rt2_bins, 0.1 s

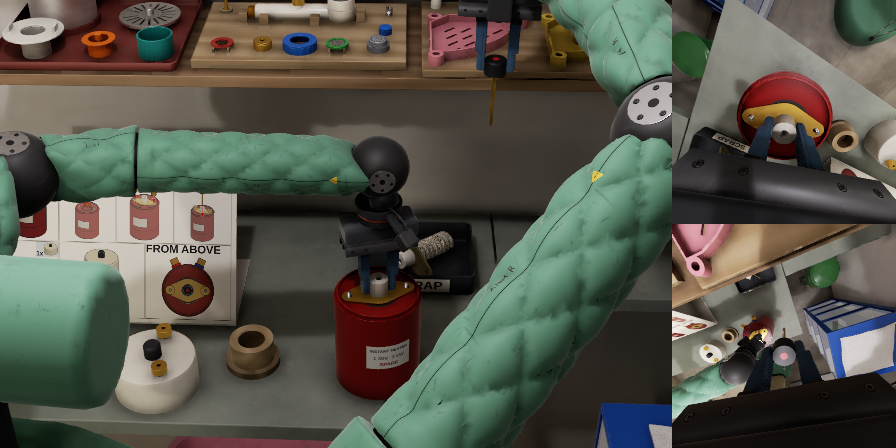R 879 -375 526, 0 1 -100, 0 -100 -1, 30. L 787 -223 186, 0 0 -100, -40 92 0, 30. Camera -481 -396 1182, 81 15 -57, 17 -98 -2

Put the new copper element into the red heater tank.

0 128 128 128 128 128 128 255 128 128 128 128 128 128 140
